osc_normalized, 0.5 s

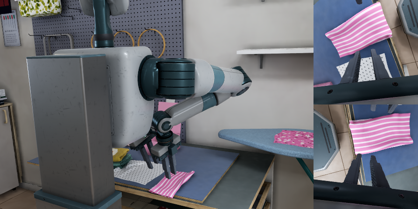R 356 -61 113, 30 5 -95, 92 -28 28, 24. L 412 60 117, 30 -16 -94, -91 25 -34, 28. Base. Camera -723 -638 657, 85 50 -20, 50 -87 -4

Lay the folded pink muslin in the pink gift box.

[-0.027, -0.002, -0.179, -0.042, -0.153, 0.259, 0.44, -0.245, -0.103, -0.200, -0.046, -0.081, 0.288, 0.47, 0.000, 0.000, 0.000]
